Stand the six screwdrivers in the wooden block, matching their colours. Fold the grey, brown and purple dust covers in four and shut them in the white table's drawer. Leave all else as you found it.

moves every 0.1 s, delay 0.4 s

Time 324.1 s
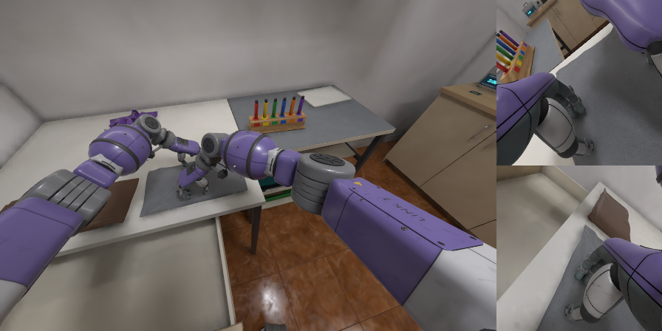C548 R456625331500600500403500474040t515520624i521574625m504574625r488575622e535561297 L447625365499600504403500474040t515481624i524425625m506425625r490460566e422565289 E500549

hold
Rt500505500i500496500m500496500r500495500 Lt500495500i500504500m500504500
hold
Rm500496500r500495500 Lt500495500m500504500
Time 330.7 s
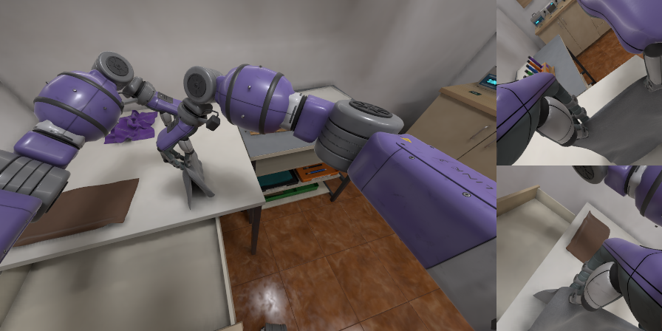C548 R456581329501600500403501474000t516537625i521551625m509552625r487549623e544537305 L448581363499600504403500474000t515462624i524447626m507448625r490457556e410550289 E500549

R500496499 L500495500
L500498500
hold
R500500500
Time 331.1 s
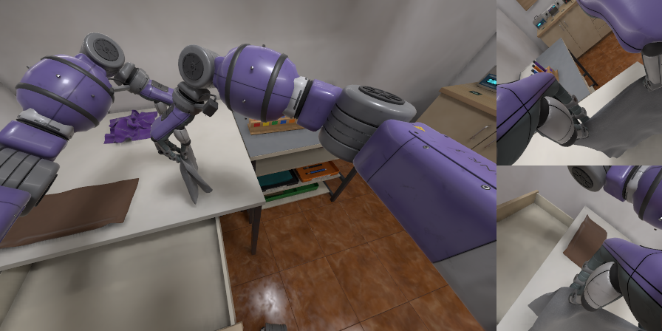C548 R457575328501600500403501474000t516537625i521551625m509552625r487549623e544534306 L448575362499600504403500474000t515462624i524447626m507448625r490457556e410548289 E500549

hold
hold
B498501501
B491503503
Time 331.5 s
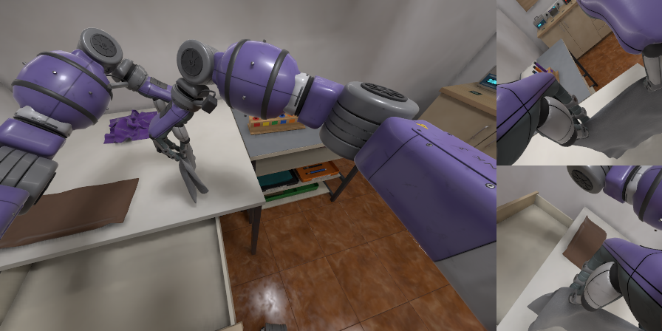C548 R457574328501600500403501474000t516537625i521551625m509552625r487549623e544534306 L448574362499600504403500474000t515462624i524447626m507448625r490457556e410548289 E500549

B478507507
B464511512
B454515515
B447517518
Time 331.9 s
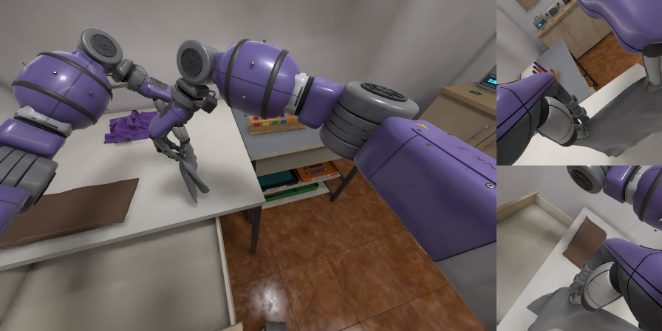C549 R457574328501600500403501474000t516537625i521551625m509552625r487549623e544534305 L448574362499600504403500474000t515462624i524447626m507448625r490457556e409548288 E500549

B444518519
B444518519
B447517518
B454514515
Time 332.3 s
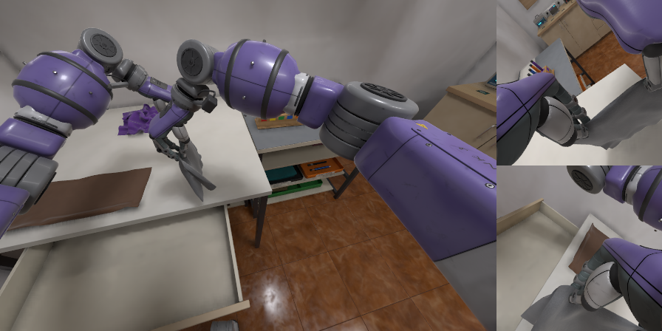C548 R457574328501600500404501474000t516537625i521551625m509552625r487548623e543534303 L448574362499600504403500474000t515462624i524447626m507448625r490457556e408548286 E500549

B464511512
B478507508
B491504504
hold
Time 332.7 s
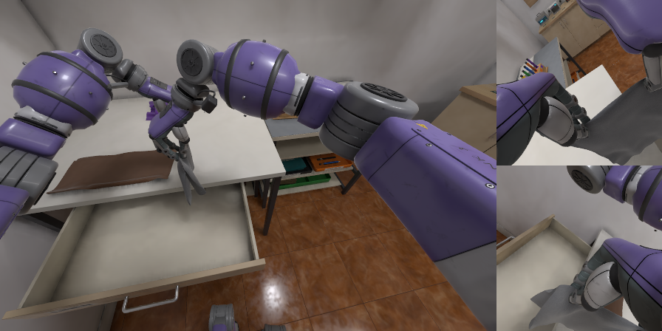C548 R457574328501600500403501474000t516537625i521551625m509552625r487549623e543534304 L448574362499600504403500474000t515462624i524447626m507448625r490457556e409548287 E500549

hold
hold
hold
hold
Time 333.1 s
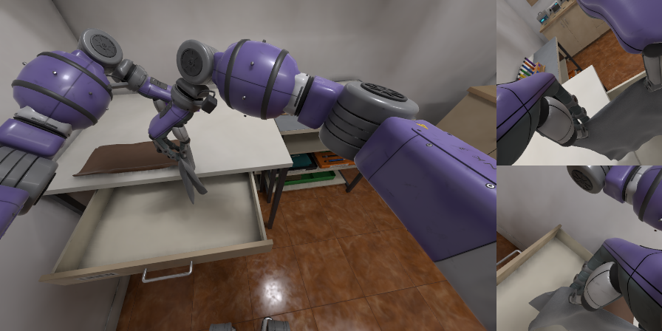C548 R457574328501600500403501474000t516537625i521551625m509552625r487548623e545534306 L448574362499600504403500474000t515462624i524447626m507448625r490457556e410548290 E500549

hold
hold
hold
hold
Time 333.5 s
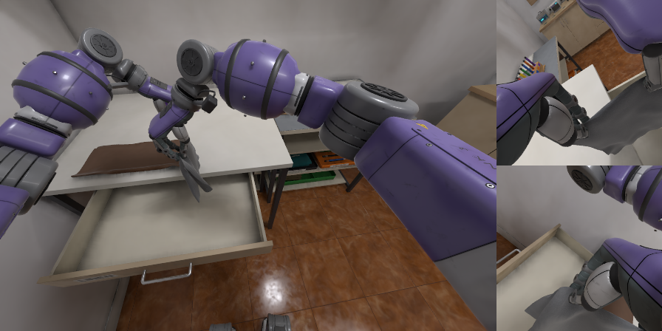C548 R457574328501600500403501474000t516537625i521551625m509552625r487548623e544534306 L448574362499600504403500474000t515462624i524448626m507448625r490457556e410548290 E500549

hold
hold
R506500497 L506500497
R513501493500501500500 L514501494500501500500
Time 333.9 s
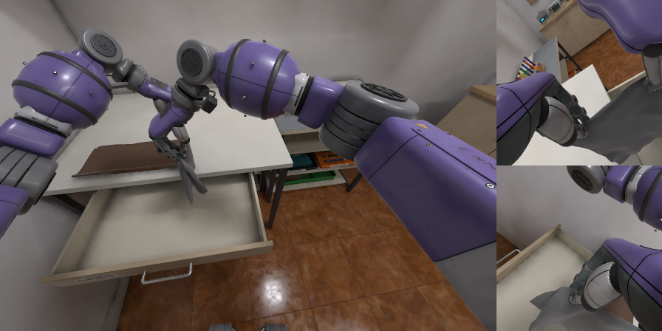C548 R457574328501600500403501474000t516537625i521551625m509552625r487548623e544534306 L448574362499600504403500474000t515462624i524448626m507448625r490457556e410548289 E500549

R519501490500502500500 L520501491500502500500
R522501488500502500500 L524502489500502500500
R523501488500502500500 L525502488500502500500
R523501488499502500500 L525501488500502500500
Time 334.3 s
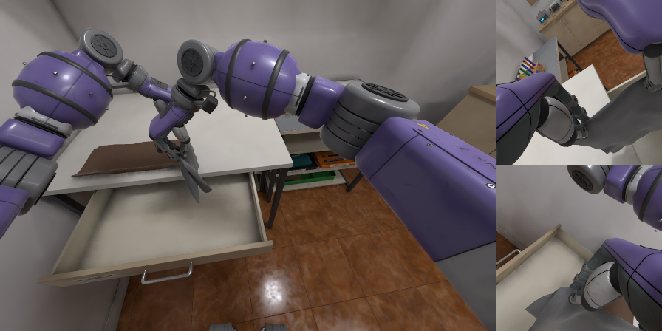C548 R459574327501600500403501474000t516537625i521551625m509552625r487548623e548534306 L450574361499600504403500474000t515462624i524448626m507448625r490457556e410549289 E500549

R524501487499502500500 L525501488500502500500
R524501487e528499495 L525501488500502500500
R523502488500502500500 L525502489
R523502488 L525502489500502500500
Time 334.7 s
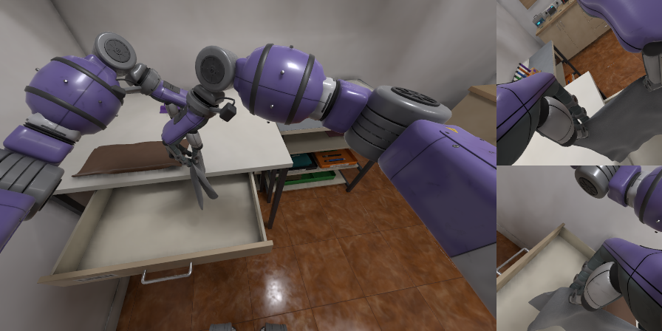C548 R468575322501600500403501477000t516537625i521551625m509552625r487548623e560536305 L460574356499600504403500477000t515462624i524448626m507448625r490457556e411552289 E500549

R524501487499502500500 L525502488
R524501487499502500500 L524501488500502500500
R523502487500502500500 L525501488500502499500
R523502488500502500500 L525502489500502499500
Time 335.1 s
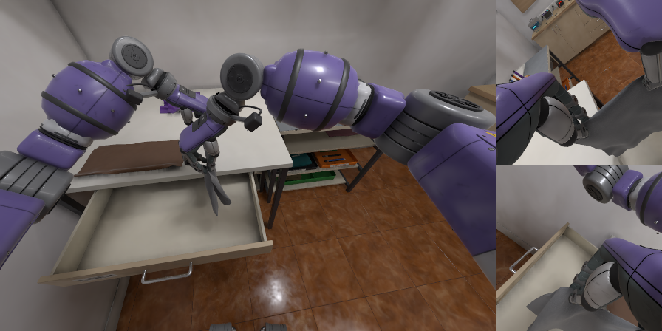C548 R478575317500600500402500480000t516537625i521551625m509552625r487549623e572536302 L471575351499600504402500480000t515462624i524447626m507448625r490457556e413554289 E500549

R523504489 L525504489500502500500
R522508489500501499500e523500488 L524507490499502500500
R516515492500501499500 L518514493
R510521496499501500500 L513520495500501500500
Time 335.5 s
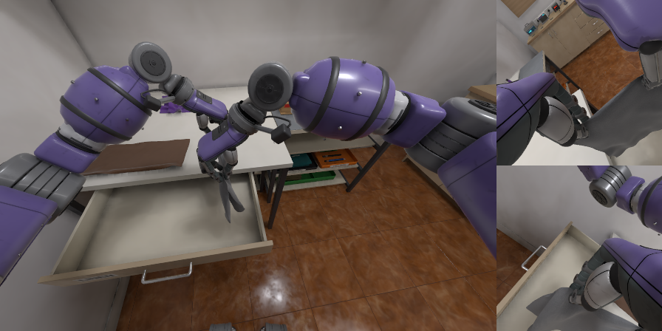C548 R488576311500600500401500483000t516537625i521551625m509552625r487549623e584537298 L482576346499600504402500483000t515462624i524447626m507448625r490457556e416556290 E500549

R506525499 L508525498
R505526500 L505527500
R504523500 L503525501e500508496
R502518501501500500500 L502520501
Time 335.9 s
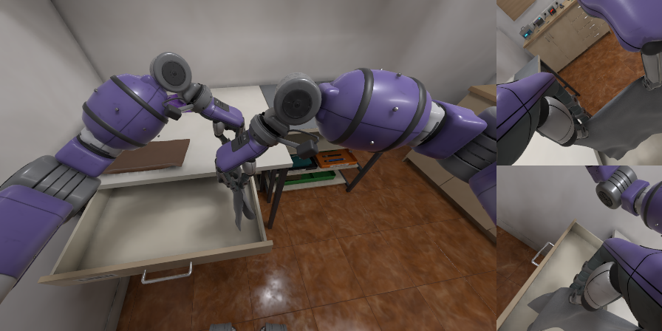C548 R496581308500600500401500485000t516537625i521551625m509552625r487549623e591540294 L491580342499600504401500485000t515462624i524447626m507448625r490457556e420560291 E500549

R501514500 L501514500
R501510500 L502510500
R501506500 L501506500
hold
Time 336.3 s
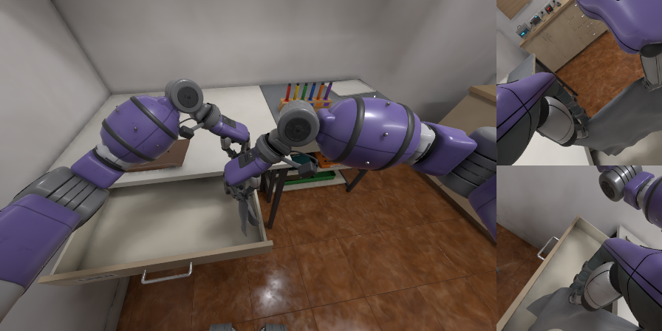C548 R499591307500600499401500485000t516537625i521551625m509552625r487548623e592545291 L493591342499600504401500485000t515462624i524447626m507448625r490457556e421564289 E500549

hold
hold
hold
R496504500 L496504500
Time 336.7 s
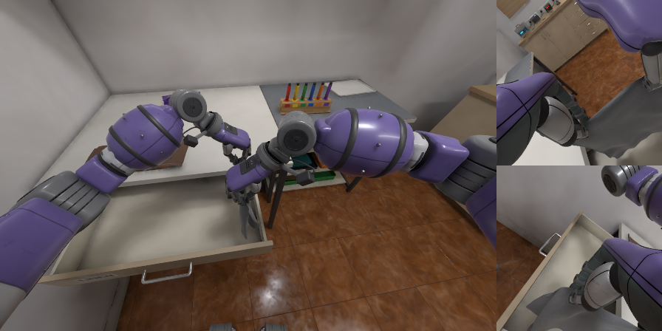C548 R499595307500600500401500485000t516537625i521551625m509552625r487548623e593546291 L494595342499600504401500485000t515462624i524447626m507448625r490457556e421565288 E500549

R491510499500500499500 L492510499500500499500
R487515498e488504506 L487515498
R485517498501500499500 L484518498501500498500
R484518498501500498500 L484519498
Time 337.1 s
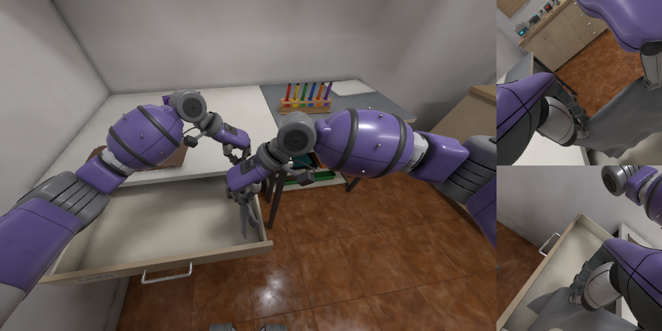C548 R499595308500600500401500485000t516537625i521551625m509552625r487548623e592547291 L494595342499600504401500485000t515462624i524447626m507448625r490457556e421565288 E500549

R484519498 L484519498500500499500
R485519498500501499500 L485518498500500498500
R485519498501501498500 L485519498
R485519497501500498500 L485519498501500498500
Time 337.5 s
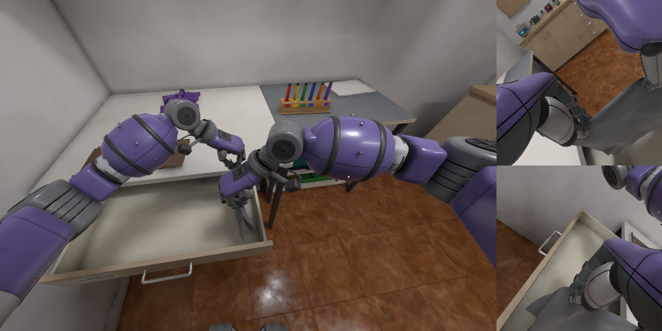C548 R493602307502600501401502485000t516537625i521551625m509552625r487548623e586550294 L488602341502600505401502485000t515462624i524447626m507448625r490457556e416569283 E500549

R485519497 L484519498501500498500
R485519498500500498500 L484520498500500498500
R485519498 L485520498500500498500
R484519498501500498500 L484520498
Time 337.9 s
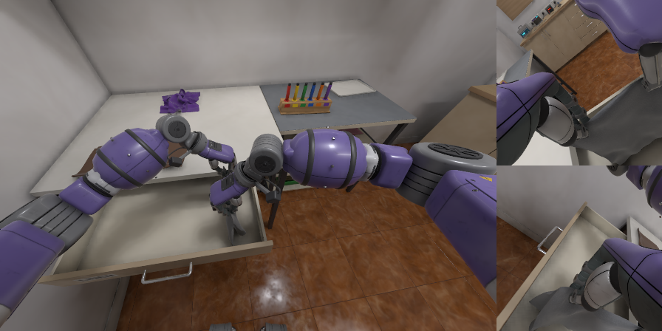C548 R486610306505600501401505486000t516537625i521551625m509552625r487548623e578554296 L481611340504600505401505485000t515462624i524447626m507448625r490457556e412571278 E500549

R485520497501500498500 L485519498500500498500
R485519497501500498500 L485519498
R485519498500500498500e481506502 L485520498501500498500
R484519498500500498500 L484519498501500498500
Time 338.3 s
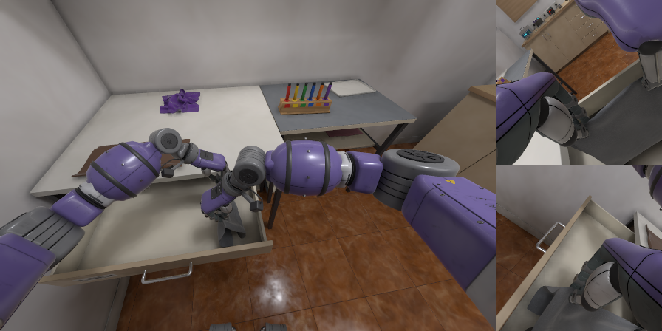C548 R480619305507600501401507486000t516537625i521551625m509552625r487548623e570559297 L474619339507600505401508486000t515462624i524447626m507448625r490457556e410574273 E500549

R483518498501500498500 L483518498500500498500
R482517497501500497500 L482517497500500497500
R481516497501500497500 L481517497501500497500
R480515497501500497500 L481516497501500497500
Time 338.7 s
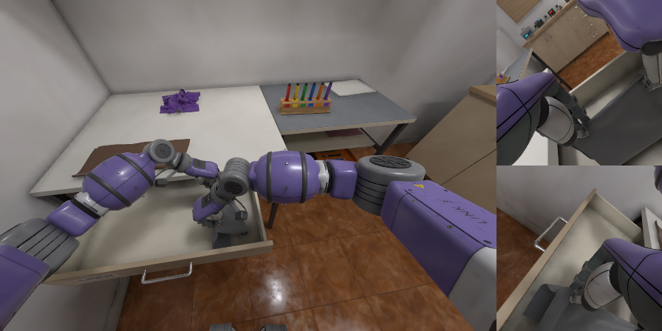C548 R473627304511599501402511486000t516537625i521551625m509552625r487548623e561562297 L468628338510599506402511486000t515462624i524447626m507448625r490457556e408576269 E500549

R480515497501500497500 L481515497501500496500
R481515497501500497500 L480514497500500496500
R481514497501500497500 L480514498500500497500
R479514497501500497500e472512488 L480514497500500497500
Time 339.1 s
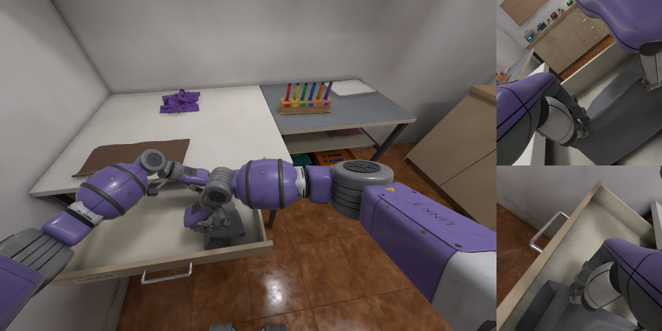C548 R465635303515599502402515486000t516537625i521551625m509552625r487548623e550566296 L460635337514599507402515486000t515462624i524447626m507448625r490457556e407578265 E500549

R479513497501500497500e473516484 L480513497501500497500
R482511497500500497500e475513485 L482511497501500498500
R485508498500500498500e479507489 L484509498500500499500
R487506498501500499500 L488506499500500499500
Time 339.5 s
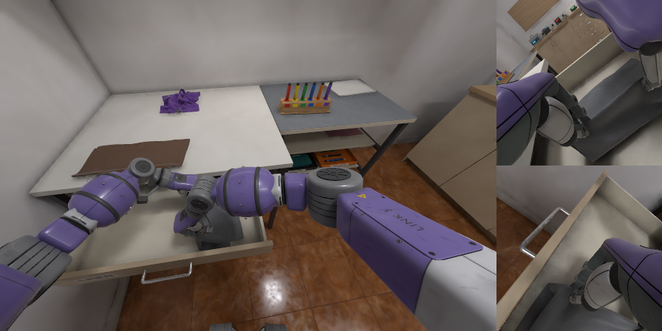C548 R457641302520598503403520486000t516537625i521551625m509552625r487548623e538570293 L451642336520598507403521486000t515462624i524447626m507448625r490457556e408579264 E500549

R491504498501500499500 L492504499500500499500
R496502499
hold
L500500501
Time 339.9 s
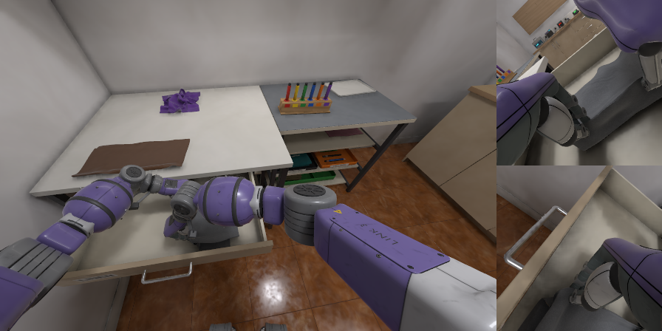C548 R449646300524597503404524486000t516537625i521551625m509552625r487548623e529573287 L444646335523597508404524486000t515462624i524447626m507448625r490457556e408580264 E500549

hold
hold
hold
hold
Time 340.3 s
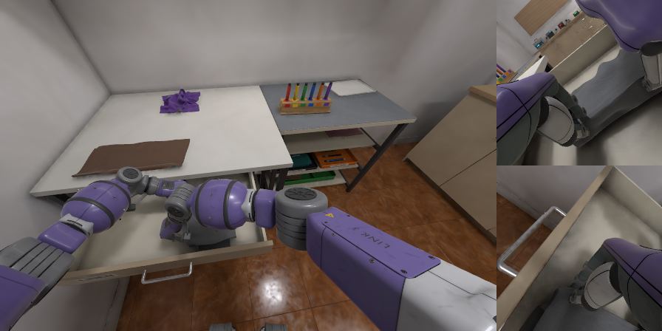C548 R447647300524597504404525486000t516537625i521551625m509552625r487548623e527573287 L442647335524597508404525486000t515462624i524447626m507448625r490457556e408580264 E500549

hold
L500500501
hold
hold
R500500500
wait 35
Rt505539478i498479489m496490494r500502499 Lt505462479i495520490m498517490r500500501
Rt502517492i499498497m496500498r500510500 Lt502484493i498504496m499502496r500501505
Rt500494499i500513500m498512500r500515500 Lt500506500i500489499m500488500
Rt500487500i500517500m500515501r500516499 Lt500513500i501485499m500484500r500503507
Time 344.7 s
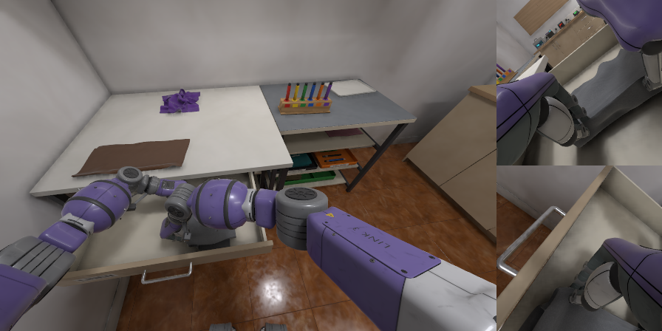C548 R447647300524597504404525486000t516537625i521551625m509552625r487549623e527573287 L442647335523597508404524486000t515462624i524447626m507448625r490457556e408580264 E500549

Rt500484501i500517500m500515501r500511499 Lt500516501i501485500m500485501r500502507
Rt500490501i500508500m499507501r500506499 Lt500511501i500492500m500493501r500501505
Rt500497500i500502500 Lt500503500i500499500
Ri500498500m500499500 Lm500501500
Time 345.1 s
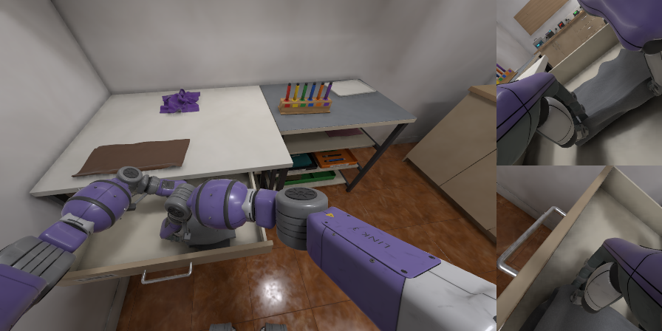C548 R447647300524597504404525486013t515534623i521561625m505562625r487563622e527573287 L442647335523597508404524486012t515466624i523438625m506438624r490459561e408580264 E500549

Rt500501500m500499500 Lt500499500m500501500
Lm500501500
hold
hold
R498491500 L498491499
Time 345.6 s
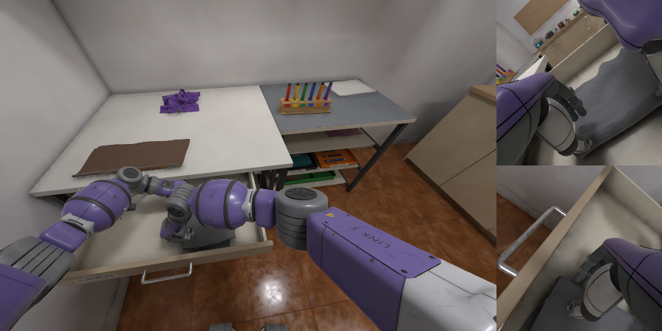C548 R447647300524597504404525486028t515525624i521568625m504569625r487568621e527573287 L442647335524597508404524486028t515475624i524432625m506431625r490460566e408580264 E500549

R495481500t500496500i500504500m500503500r500504500 L495481498t500503500i500497500m500497500
R494473500500500501500t500494500i500506500m500506500r500506500 L494473498500500501500t500506500i500494500m500494500
R494468499499500503500 L494468498499500503500e480484493
R496464501499500506500 L496464499499500506500
R498464502498500509500 L498464500499500508500
R499464503498500510500 L499463501498500509500
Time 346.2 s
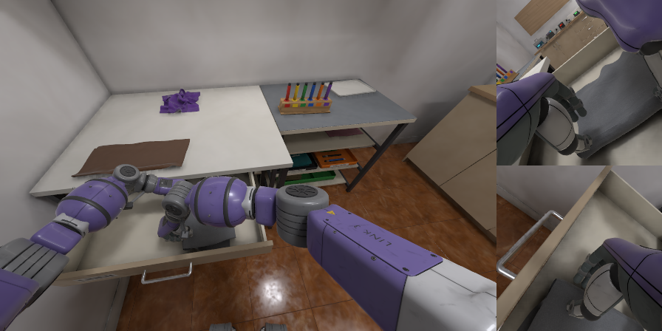C548 R446641300524597504404524486032t515524624i521570625m504570625r487570621e528571289 L441641335523597508404524486031t515476624i524430625m506430625r490460566e404577262 E500549

R499465503498500509500e516490510 L499465500498500508500
R499468503499500508500e513485512 L499468500499500507500
R499474502499500507500e511484511 L499473500499500507500
R499480501499500505500 L499480500499500505500
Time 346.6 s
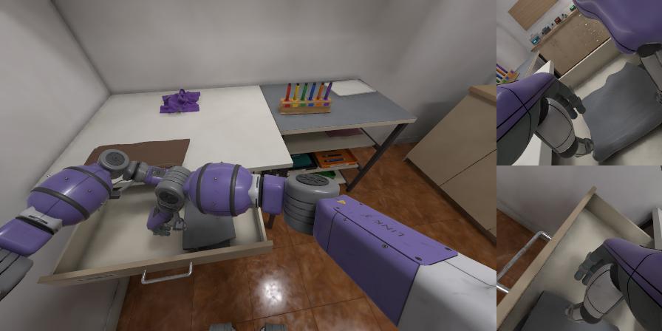C548 R444626301514599502402514486040t515520624i521574625m504575625r487574621e534568293 L439626334513599507402514486040t515481624i524426625m506426625r490460566e396569260 E500549

R500486501499500503500 L499487501499500503500
R500493501499500502500 L499493500
L500498500
hold
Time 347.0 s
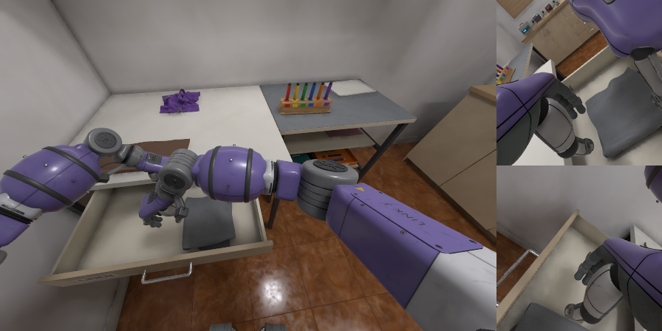C548 R443613302502600501401502486040t515520624i521574625m504575625r487574621e539562297 L438613334502600505401503485040t515481624i524426625m506426625r490460566e393563262 E500549

hold
hold
B501502500
B503506499
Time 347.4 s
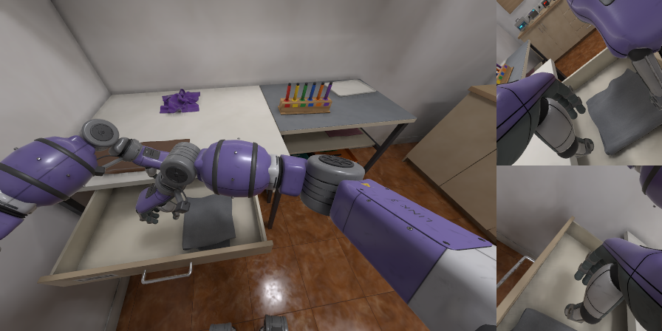C548 R443610302500600500401500485040t515520624i521574625m504575625r487574621e540562297 L438610334500600504401501485040t515481624i524426625m506426625r490460566e393562262 E500549

B505511498
B506515498
B508519498
B510523497
B512526497
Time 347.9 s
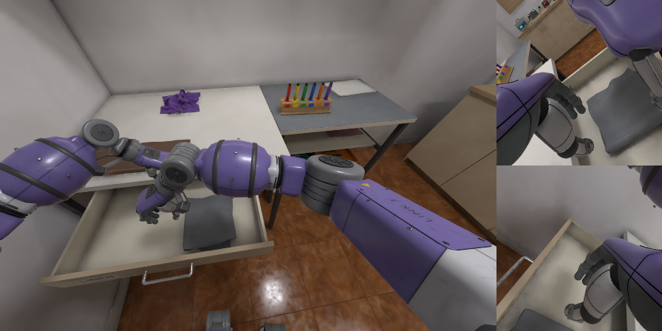C548 R443610302500600500401500485040t515520624i521574625m504575625r487574621e540562297 L438610334500600504401501485040t515481624i524426625m506426625r490460566e393563262 E500549

B513529496
B514531496
B514533496
B515535495
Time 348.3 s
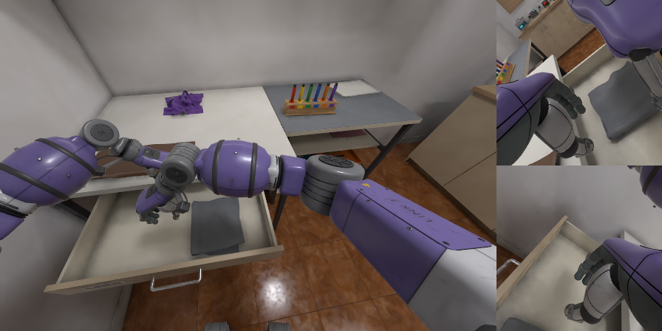C548 R443610302500600500401500485040t515520624i521574625m504575625r487574621e540562297 L438610334500600504401501485040t515481624i524426625m506426625r490460566e393563262 E500549

B516537495
B517538495
B517538495
B516537495
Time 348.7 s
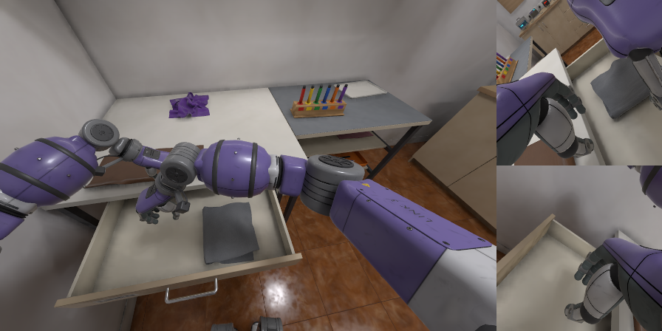C548 R443610302500600500401500485040t515520624i521574625m504575625r487574621e540562297 L438610334500600504401501485040t515481624i524426625m506426625r490460566e393563262 E500549

B516536495
B515534496
B514533496
B513531496
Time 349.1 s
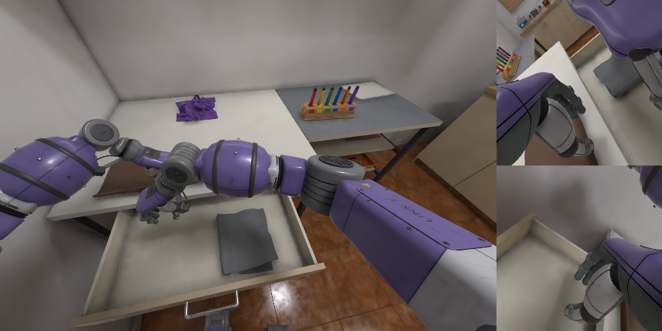C548 R443610302500600500401500485040t515520624i521574625m504575625r487574621e540562297 L438610334500600504401501485040t515481624i524426625m506426625r490460566e393563262 E500549

B512528496
B511525497
B510522497
B508518497
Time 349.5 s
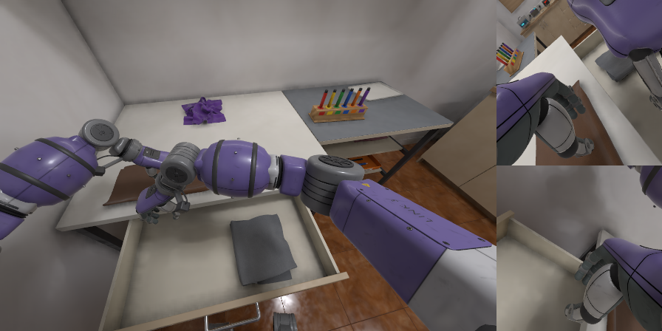C548 R443610302500600500401500485040t515520624i521574625m504575625r487574621e540562297 L438610334500600504401501485040t515481624i524426625m506426625r490460566e393563262 E500549

B506514498
B504510499
B502506500
hold
